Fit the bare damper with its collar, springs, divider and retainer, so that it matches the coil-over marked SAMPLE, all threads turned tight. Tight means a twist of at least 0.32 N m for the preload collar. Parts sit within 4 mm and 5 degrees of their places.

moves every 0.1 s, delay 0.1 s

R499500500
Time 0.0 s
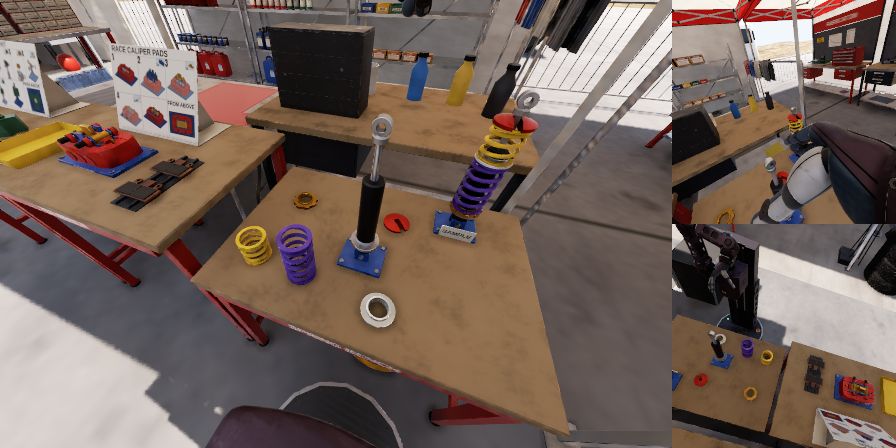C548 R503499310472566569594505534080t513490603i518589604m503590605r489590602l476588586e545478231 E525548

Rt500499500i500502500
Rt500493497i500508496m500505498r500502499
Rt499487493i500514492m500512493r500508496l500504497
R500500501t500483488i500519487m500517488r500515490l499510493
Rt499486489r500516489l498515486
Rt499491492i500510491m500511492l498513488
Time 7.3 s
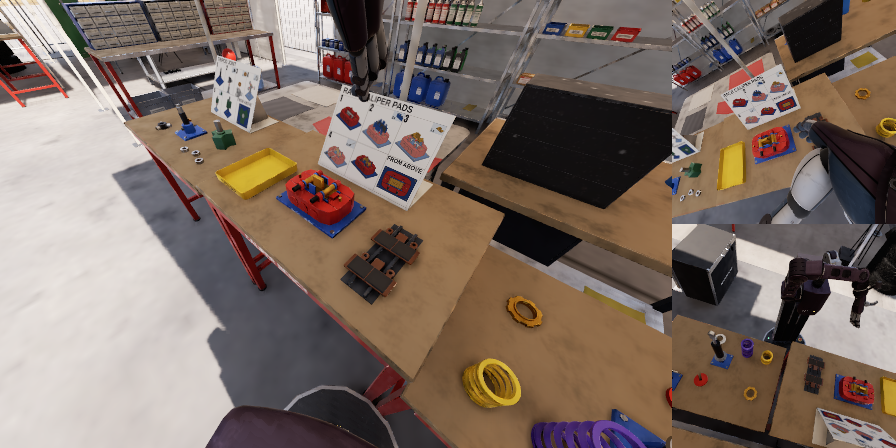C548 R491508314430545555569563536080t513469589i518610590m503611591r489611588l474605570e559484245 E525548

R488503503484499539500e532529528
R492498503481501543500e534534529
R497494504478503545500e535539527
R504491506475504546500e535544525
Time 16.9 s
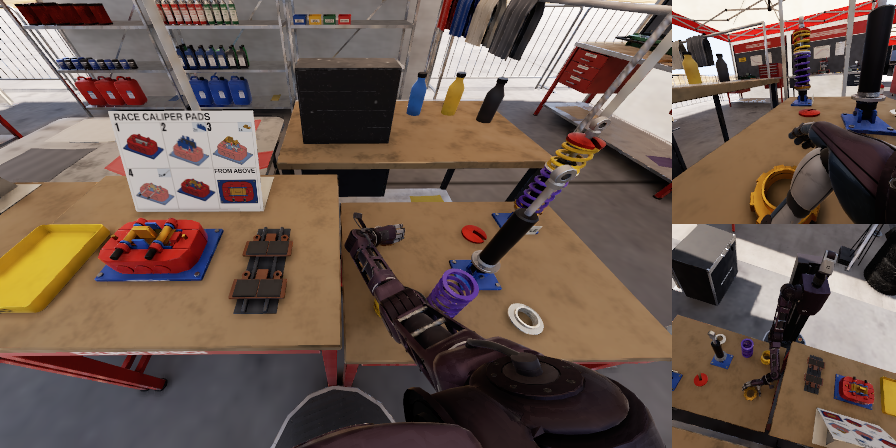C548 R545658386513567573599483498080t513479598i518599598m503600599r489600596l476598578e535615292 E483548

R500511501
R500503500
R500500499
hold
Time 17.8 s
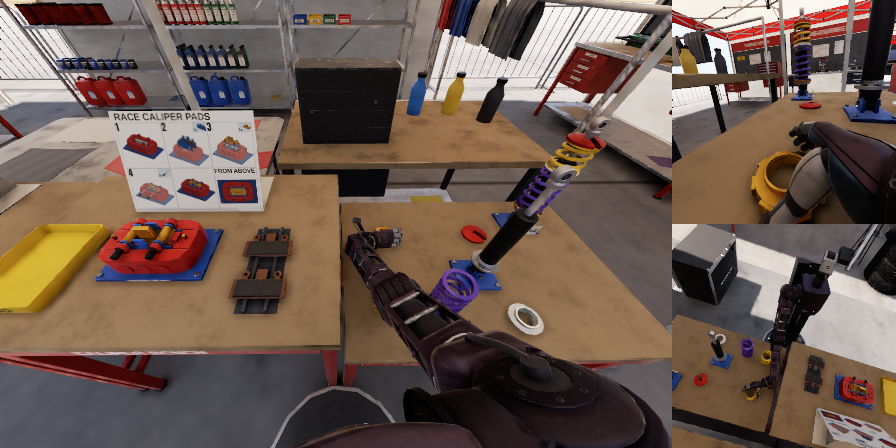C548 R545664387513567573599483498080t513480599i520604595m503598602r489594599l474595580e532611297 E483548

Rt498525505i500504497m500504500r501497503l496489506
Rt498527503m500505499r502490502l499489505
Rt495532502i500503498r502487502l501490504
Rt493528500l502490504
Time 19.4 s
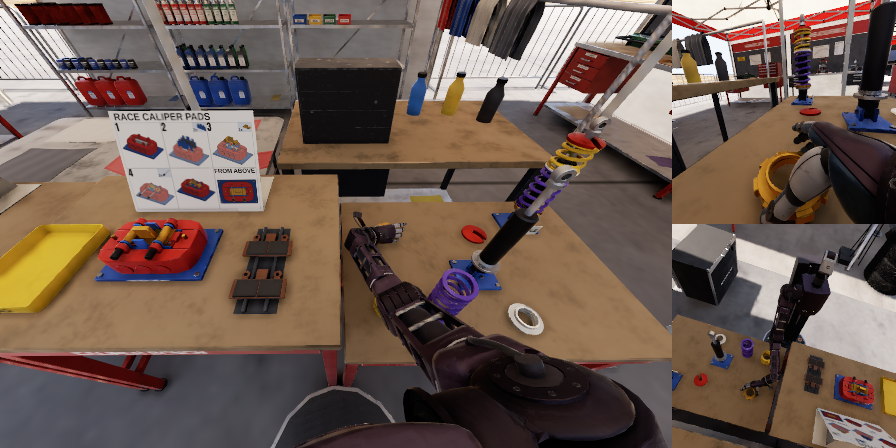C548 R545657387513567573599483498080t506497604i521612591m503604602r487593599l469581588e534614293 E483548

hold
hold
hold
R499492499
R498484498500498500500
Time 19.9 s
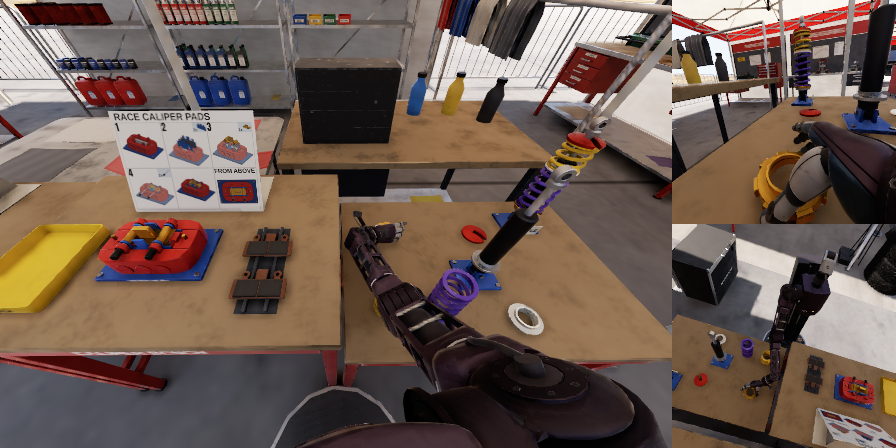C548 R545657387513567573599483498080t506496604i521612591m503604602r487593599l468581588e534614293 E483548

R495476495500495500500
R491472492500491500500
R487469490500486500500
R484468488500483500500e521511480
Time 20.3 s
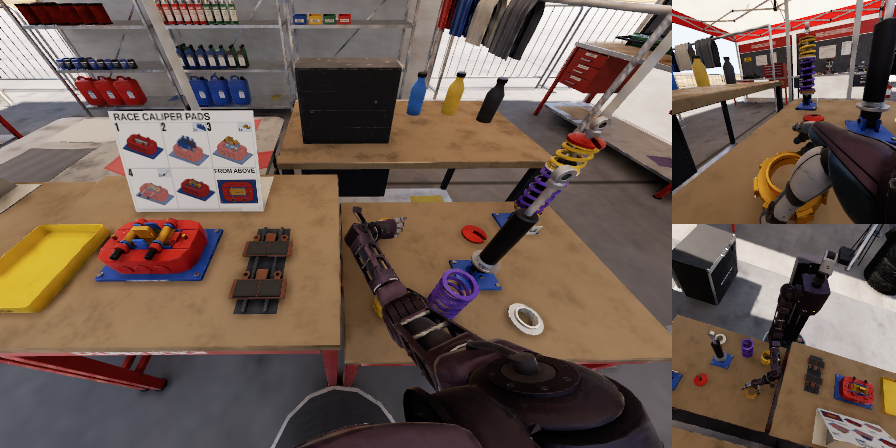C548 R543649386508567573599484505080t506496604i521612591m503604602r487593599l468581588e538618288 E483548

R482467486500482500500e519509481
R482466486500481500500e511509481
R481465487500481500500
R481465487501481500500
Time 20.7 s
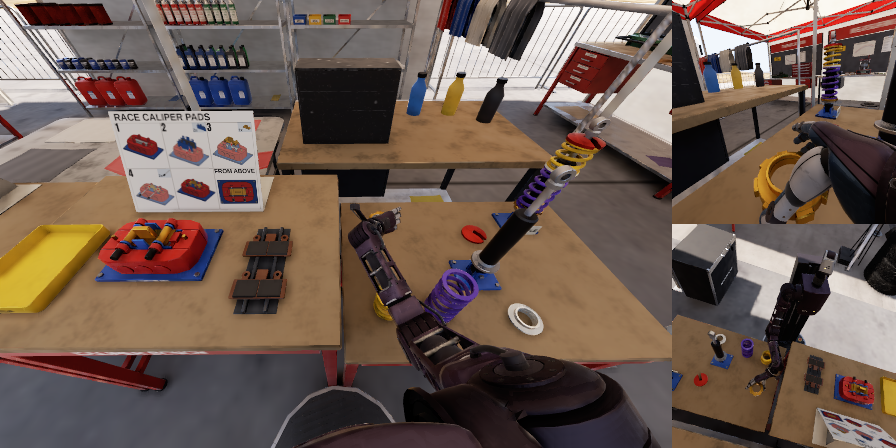C548 R536636381489568572594484530080t506496604i521612591m503604602r487593599l468581588e544623280 E483548

R482466487500481500500
R481466486500481501500
R481466487500481501500e521494503
R481466487500481500500e522491507
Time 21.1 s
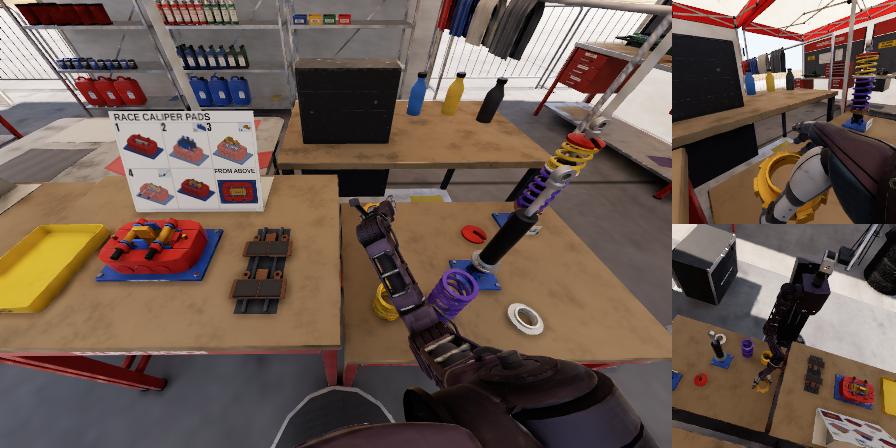C548 R527621375469568567583484554080t506496604i521612591m503604602r487593599l468581588e551623278 E483548

R481465488500480500500
R481466488499481500500
R481466488499481500500e522484517
R480466488499481501500e522481519
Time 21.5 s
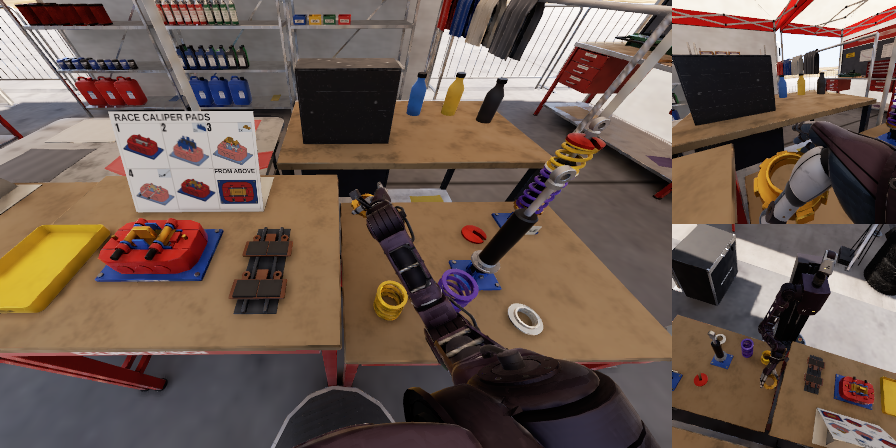C548 R519608369452568555565485575080t506496604i521612591m503604602r487593599l468581588e558619281 E483548

R481466488499481501500e520479520
R481465488500480500500e523473522
R481465488500481500500e528466523
R481465489499481500500e527461524
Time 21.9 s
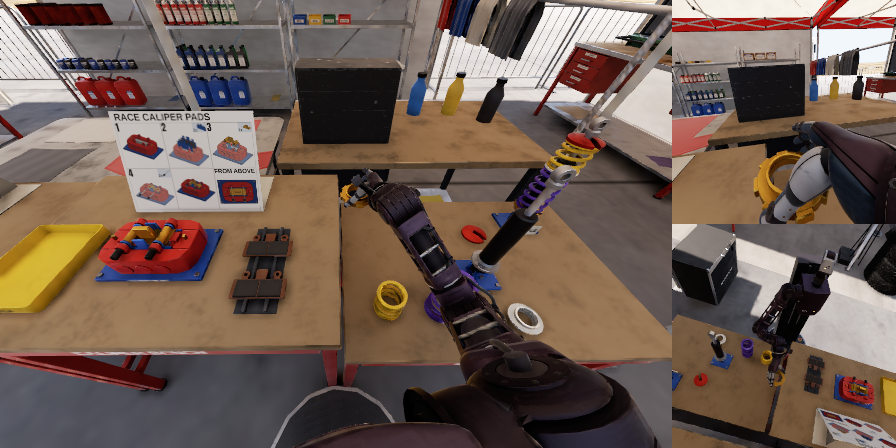C548 R511594364439568540542485590080t506496604i521612591m503604602r487593599l468581588e567610289 E483548

R481465489499481500500e524459523
R481465489499481501500e520459521
R481465488499481501500e516459519
R481465489499481500500e512460518
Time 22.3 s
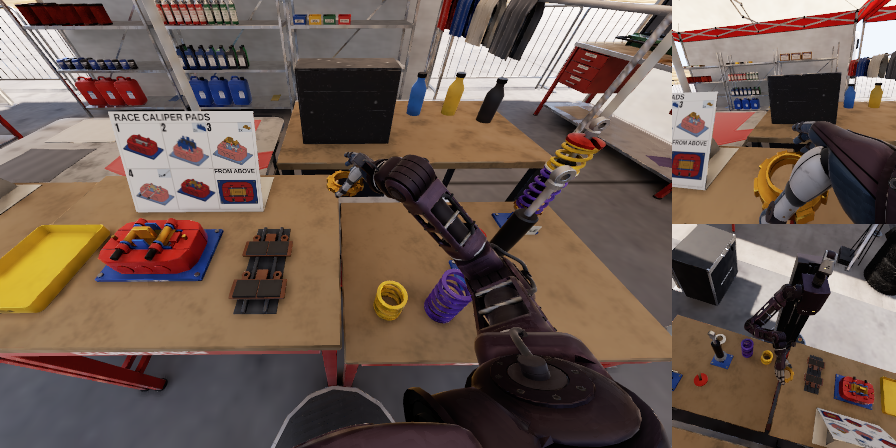C548 R502580358430569521515486598080t506496604i521612591m503604602r487593599l468581588e576595299 E483548

R481464489499481500500e507461517
R481464489499482501500e500468516
R481465490499482501500e494472516
R480466490500482500500e492473515
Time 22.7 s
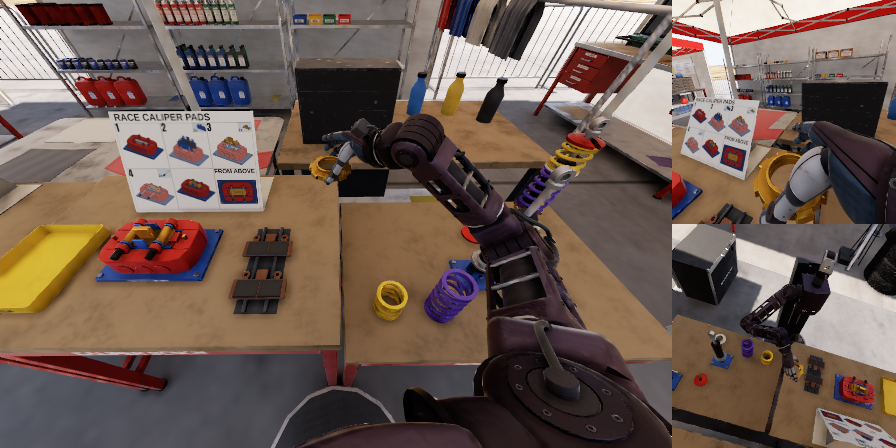C548 R494566352428569501488487598080t506496604i521612591m503604602r487593599l468581588e578580306 E483548

R483470491500485500500e491477513
R486475492500488500500e492480510
R489481494500490500500e495484507
R492486495500493501500e498487504
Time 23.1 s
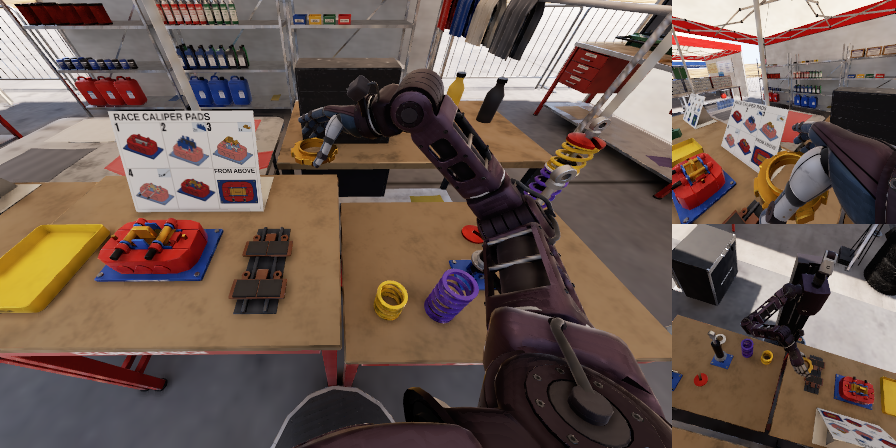C548 R487554348430569484466488593080t506496604i521612591m503604602r487593599l468581588e574570312 E483548

R496492497e499494502
hold
hold
hold
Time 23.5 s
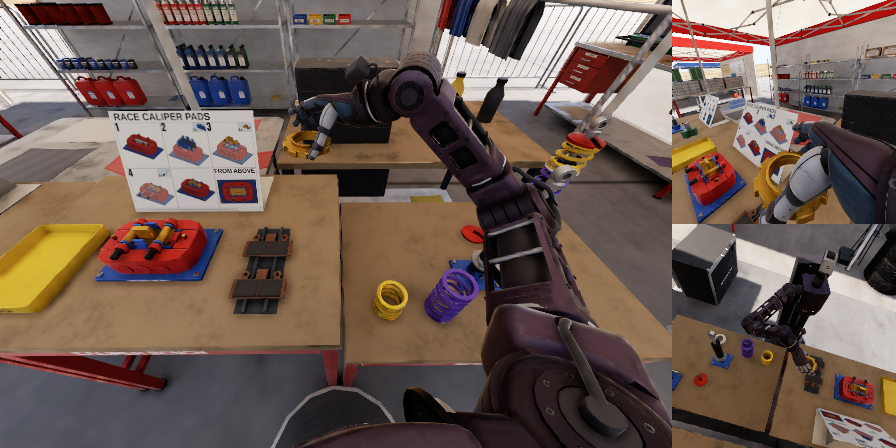C548 R485550347430569479461487591080t506496604i521612591m503604602r487593599l468581588e573566313 E483548

B500498500
B498494500
B496487499
B494480499
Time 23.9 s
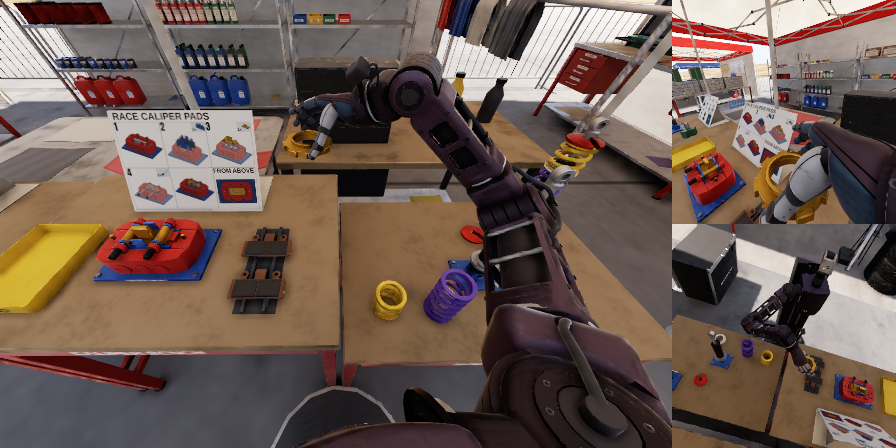C548 R486551347430569479461488591080t506496604i521612591m503604602r487593599l468581588e574566313 E483548

R502499498500500500500 B493473499
B491467499
B489461498
B487456498
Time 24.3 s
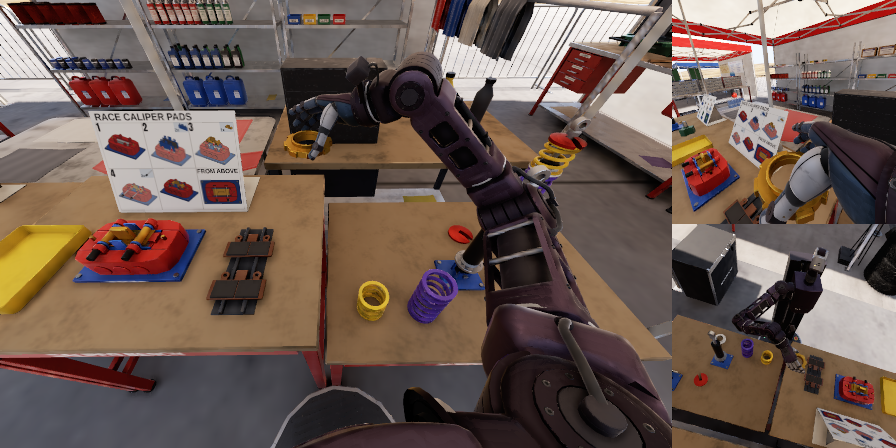C548 R486551347430569479461488591080t506496604i521612591m503604602r487593599l468581588e572566313 E483548

B486452498
B485446497
B484443497
B483441498
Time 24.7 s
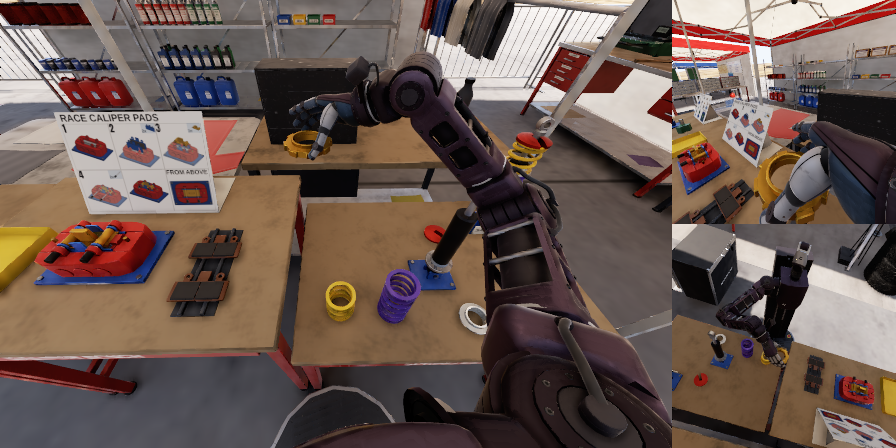C548 R486550347430569479461488591080t506496604i521612591m503604602r487593599l468581588e570566313 E483548

B483439498
B483439497
B482438497
B482439497
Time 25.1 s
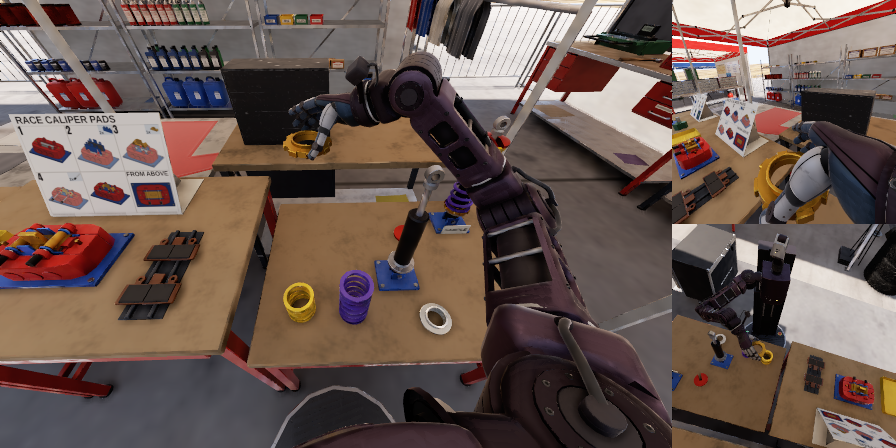C548 R485551347430569479461488591080t506496604i521612591m503604602r487593599l468581588e570566313 E483548

B482439497
B483440497
B484443498
B485447498
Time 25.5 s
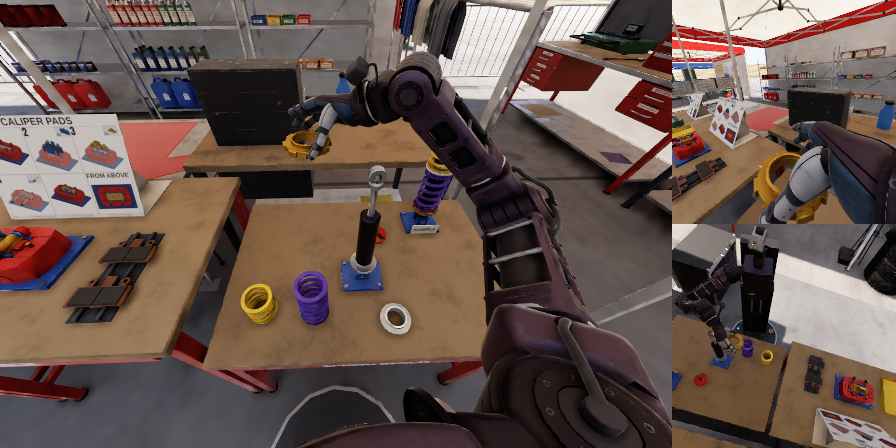C548 R485550347430569479461488591080t506496604i521612591m503604602r487593599l468581588e570566313 E483548

B486452498
B488456498
B489462498
B491467498
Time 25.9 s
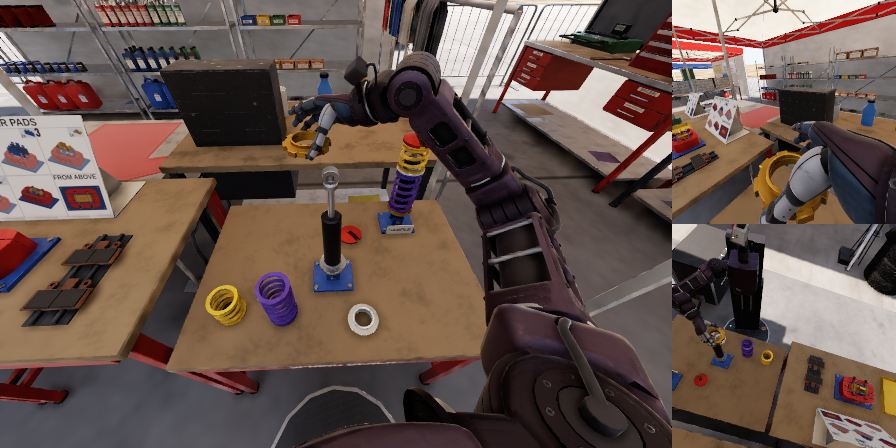C548 R485550347430569479461488591080t506496604i521612591m503604602r487593599l468581588e570566313 E483548

B492473499
B494480499
B496487499
B499493500
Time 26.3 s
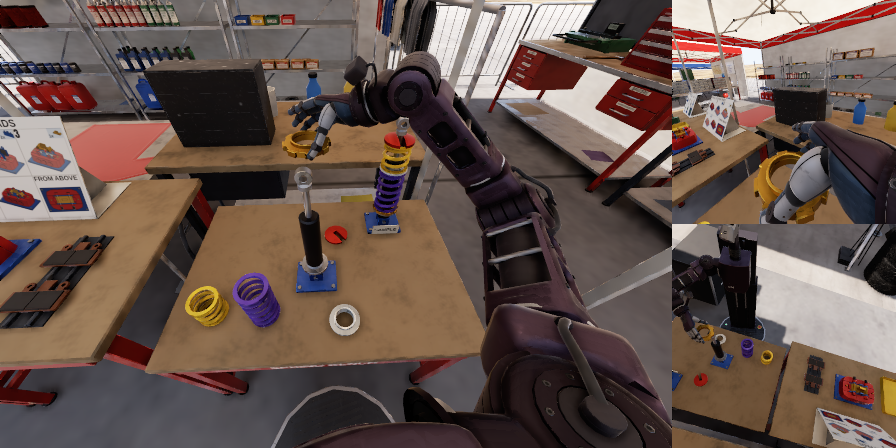C548 R485550347430569479461488591080t506496604i521612591m503604602r487593599l468581588e571566313 E483548

hold
hold
hold
hold
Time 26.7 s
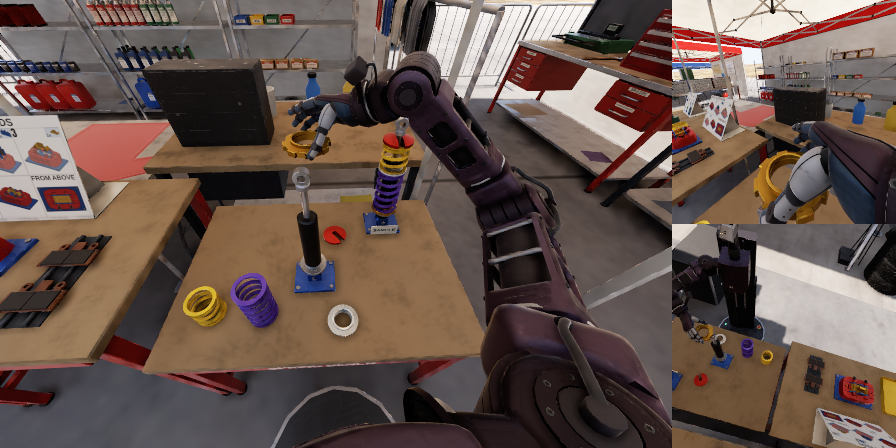C548 R485551347430569479461488591080t506496604i521612591m503604602r487593599l468581588e573566313 E483548

R499500495500498500500
R495501490500496500500
R492502485500494500500
R492503483500493499500
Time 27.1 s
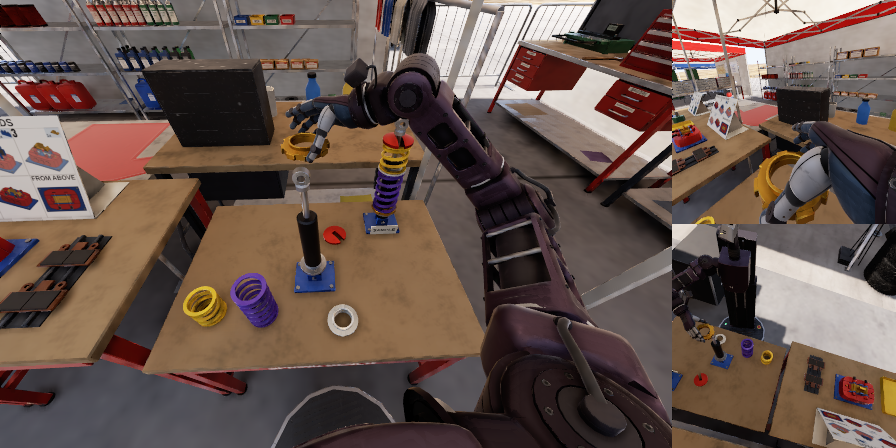C548 R484551345431569477457488590080t506496604i521612591m503604602r487593599l468581588e573567313 E483548

R493503485500493499500
R494502488500494500500
R496500493
hold
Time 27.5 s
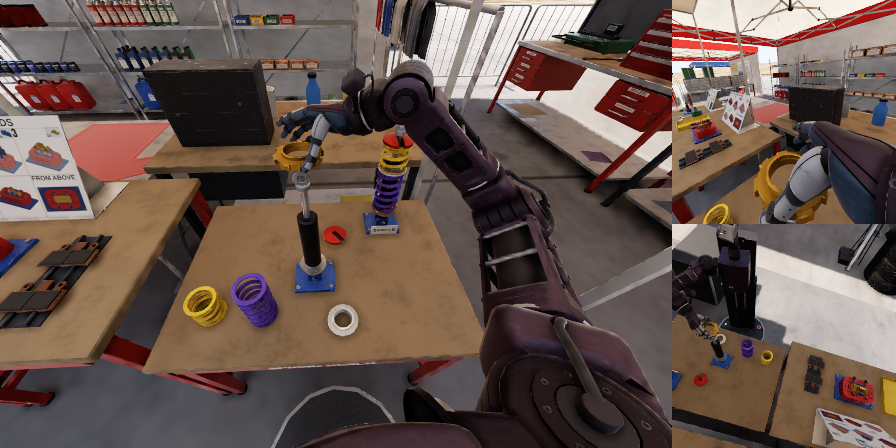C548 R482552339434569471450488585080t506496604i521612591m503604602r487593599l468581588e572568314 E483548

R499499498
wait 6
R499499498
hold
hold
hold
R500509499
